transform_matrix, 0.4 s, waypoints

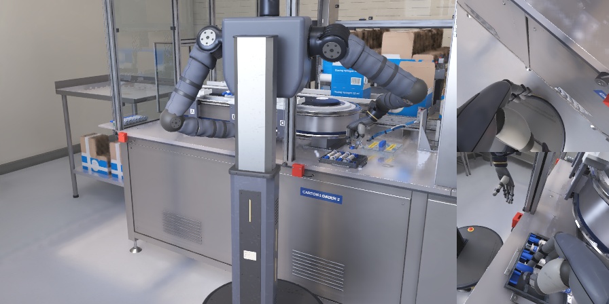R 386 -284 890, -35 3 -94, 24 97 -5, 1, tips 15 36 124, 16 58 125, 7 45 63, -10 42 56, -22 42 51. L 239 81 765, -8 -69 -72, -51 -59 62, 96, tips 15 12 123, 21 -106 124, 4 -106 125, -13 -107 122, -28 -104 102. Base. Camera -1548 -453 1416, 90 34 -28, 35 -93 -2
right matrix: -0.906 0.241 -0.348 0.386 0.245 0.969 0.035 -0.284 0.345 -0.054 -0.937 0.890; gripper: 0.001; thumb: 0.015 0.036 0.124; index: 0.016 0.058 0.125; middle: 0.007 0.045 0.063; ring: -0.010 0.042 0.056; little: -0.022 0.042 0.051
left matrix: 0.854 -0.514 -0.078 0.239 -0.420 -0.595 -0.685 0.081 0.306 0.618 -0.724 0.765; gripper: 0.096; thumb: 0.015 0.012 0.123; index: 0.021 -0.106 0.124; middle: 0.004 -0.106 0.125; ring: -0.013 -0.107 0.122; little: -0.028 -0.104 0.102
base: 0.000 0.000 0.000

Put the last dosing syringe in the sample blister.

right matrix: -0.906 0.241 -0.348 0.385 0.245 0.969 0.034 -0.283 0.346 -0.054 -0.937 0.877; gripper: 0.000; thumb: 0.017 0.047 0.121; index: 0.018 0.048 0.122; ring: -0.010 0.042 0.057; little: -0.021 0.041 0.051
left matrix: 0.854 -0.514 -0.078 0.239 -0.420 -0.594 -0.686 0.081 0.306 0.619 -0.723 0.765
